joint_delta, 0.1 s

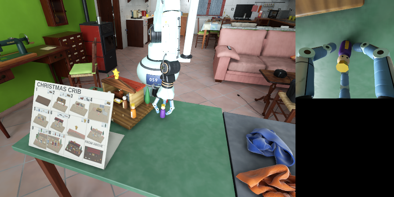R joints -13 39 123 -31 12 -73, 398 68 44, 6 -8 -99, -43 90 -10, 41, tips 0 -29 147, 25 14 147, -25 14 146. Torso joints 312. Base. Camera 1088 76 559, -84 -11 -54, -14 99 0

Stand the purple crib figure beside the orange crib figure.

R500500499500501500491t500505500i496497500m504498500 B500500500
